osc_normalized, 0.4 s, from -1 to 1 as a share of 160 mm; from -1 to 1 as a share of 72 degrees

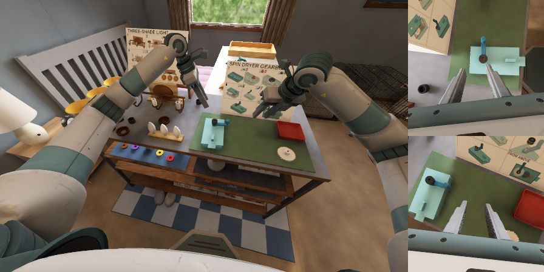R 627 -176 178, 40 16 -90, 19 -98 -9, 42. L 693 75 178, 7 -41 -91, -99 -17 0, 48. Base. Camera 135 10 562, 66 9 -75, 13 -99 0

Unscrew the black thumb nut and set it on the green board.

[0.012, 0.039, -0.108, -0.041, 0.033, -0.023, 0.34, -0.065, -0.191, -0.198, 0.208, 0.020, -0.088, 0.25, 0.000, 0.000, 0.000]
